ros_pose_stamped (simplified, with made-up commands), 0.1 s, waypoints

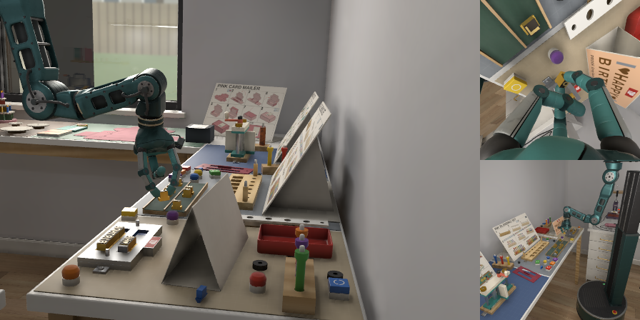R 403 -189 80, 13 -44 -89, 10 -88 46, 26, tips 0 30 107, 14 8 155, -15 9 155. Base. Camera 281 -1251 372, 27 94 -20, 96 -27 4
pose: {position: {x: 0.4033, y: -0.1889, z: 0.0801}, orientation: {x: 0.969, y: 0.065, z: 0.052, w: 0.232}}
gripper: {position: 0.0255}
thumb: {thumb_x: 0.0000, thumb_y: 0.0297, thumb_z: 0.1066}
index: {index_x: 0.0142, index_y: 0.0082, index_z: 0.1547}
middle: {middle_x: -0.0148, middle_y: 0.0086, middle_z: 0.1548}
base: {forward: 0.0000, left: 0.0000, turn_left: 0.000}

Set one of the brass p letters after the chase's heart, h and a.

pose: {position: {x: 0.3774, y: -0.2496, z: 0.0725}, orientation: {x: 0.971, y: -0.047, z: 0.017, w: 0.232}}
gripper: {position: 0.0105}
thumb: {thumb_x: 0.0000, thumb_y: 0.0297, thumb_z: 0.1061}
index: {index_x: -0.0008, index_y: -0.0008, index_z: 0.1467}
middle: {middle_x: -0.0001, middle_y: -0.0003, middle_z: 0.1470}
